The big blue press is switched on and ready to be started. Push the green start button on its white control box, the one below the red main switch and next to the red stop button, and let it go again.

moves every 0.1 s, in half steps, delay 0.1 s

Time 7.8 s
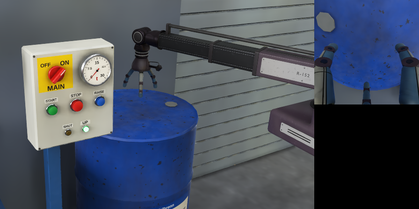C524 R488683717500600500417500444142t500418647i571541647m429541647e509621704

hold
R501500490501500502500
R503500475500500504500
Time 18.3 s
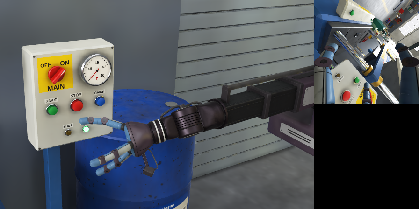C524 R470638485407527475483409463142t500418647i571541647m428541646e547622516

hold
hold
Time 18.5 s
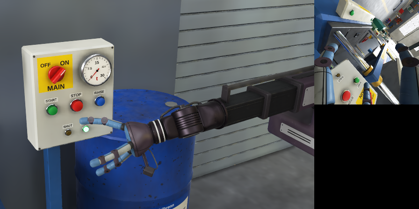C524 R470638485407527475483409463142t500418647i571541647m428541646e547622516

hold
hold
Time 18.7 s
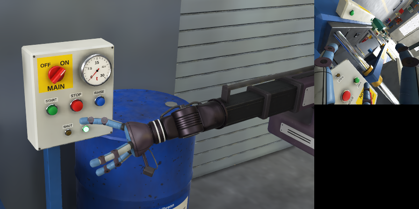C524 R470638485407527475483409463142t500418647i571541647m428541646e547622516

hold
hold
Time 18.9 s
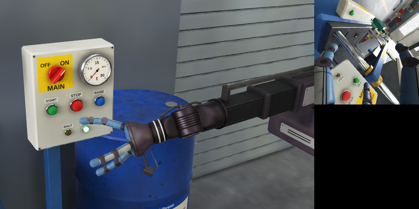C524 R470638485407527475483409463142t500418647i571541647m428541646e547622516

done
